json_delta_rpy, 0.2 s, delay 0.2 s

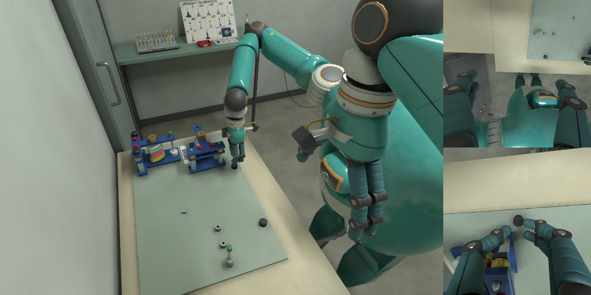R 329 -304 65, 0 0 -100, 2 100 0, 19, tips 0 -19 146, 12 18 147, -12 18 146. L 343 146 406, 0 0 -100, 0 -100 0, 126, tips 0 75 145, 12 -74 147, -12 -74 147. Base. Camera 565 336 707, -21 -72 -66, -95 30 -2

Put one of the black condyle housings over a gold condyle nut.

{"right": {"position": {"x": 0.3, "y": 0.4, "z": -0.6}, "grip": 0.16}}
